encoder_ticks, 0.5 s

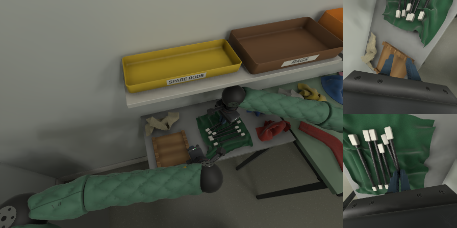R joints 83 37 -80 106 83 -100 -39, 753 -107 36, 2 -6 -100, 96 29 0, 6. L joints 95 45 -96 139 53 -87 18, 615 87 74, 62 -5 -79, -78 -21 -59, 34. Torso joints 452. Base. Camera 417 211 748, 52 -9 -85, -21 -98 -3
2990,2472,1141,3255,2996,915,1599,6,3134,2556,961,3634,2646,1059,2258,34,452,0,0,2048

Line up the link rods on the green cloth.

2982,2466,1157,3217,3010,932,1610,4,3134,2556,961,3634,2646,1059,2258,34,452,0,0,2048
